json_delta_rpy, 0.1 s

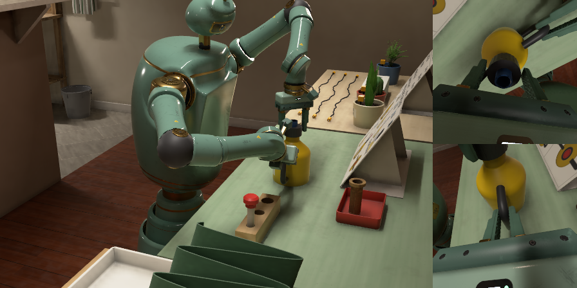R 415 -100 110, -2 82 -57, 100 2 0, 17. L 413 2 179, 0 2 -100, -75 -66 -1, 66. Base. Camera 800 -1543 743, -36 86 -36, 92 39 -1

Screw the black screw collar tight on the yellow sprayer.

{"right": {"grip": 0.00}, "left": {"rotation": {"roll": -0.1, "pitch": -0.2, "yaw": 11.8}}}
